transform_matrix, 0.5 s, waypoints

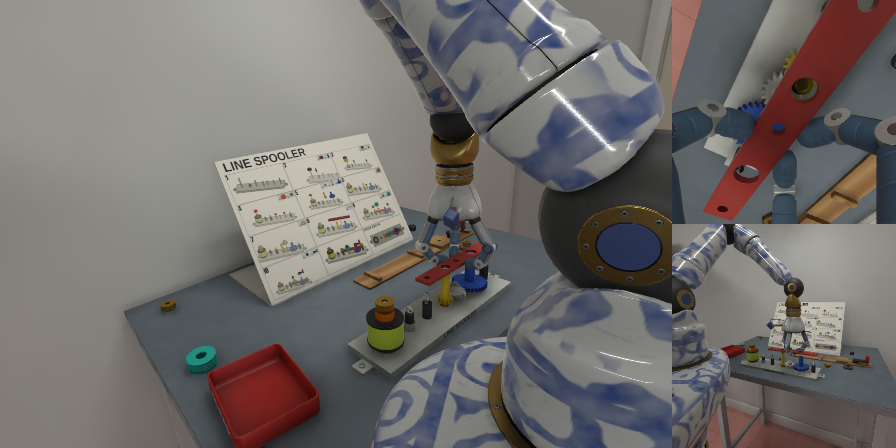R 223 -332 874, -3 1 -100, 92 -40 -3, 27, tips 0 -30 132, 16 10 130, -14 9 131. Base. Camera 131 288 1185, 43 -83 -35, -90 -43 -8
matrix: 0.396 0.918 -0.030 0.223 0.918 -0.396 0.011 -0.332 -0.002 -0.031 -1.000 0.874; gripper: 0.027; thumb: 0.000 -0.030 0.132; index: 0.016 0.010 0.130; middle: -0.014 0.009 0.131
base: 0.000 0.000 0.000

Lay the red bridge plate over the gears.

matrix: 0.398 0.917 -0.040 0.223 0.917 -0.398 0.010 -0.333 -0.007 -0.040 -0.999 0.871; gripper: 0.012; thumb: 0.000 -0.024 0.128; index: 0.016 0.008 0.130; middle: -0.012 0.003 0.129
